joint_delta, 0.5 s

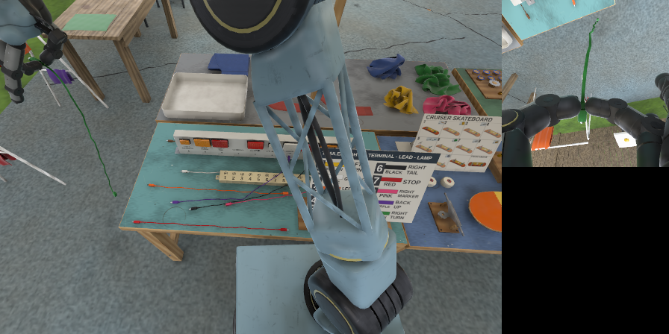R joints -34 31 32 68 -15 64 -89, 538 686 1569, 15 34 -93, -89 45 2, 4, tips 0 -17 158, 30 94 176, 0 10 161, -30 94 177. Torso joints 770. Base. Head -2 57. Camera 11 204 1908, 55 -2 -84, -3 -100 0

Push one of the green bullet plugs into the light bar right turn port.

R514349435701503456750496t500509494i500500500m500485491r500500500 B500500500 E500500
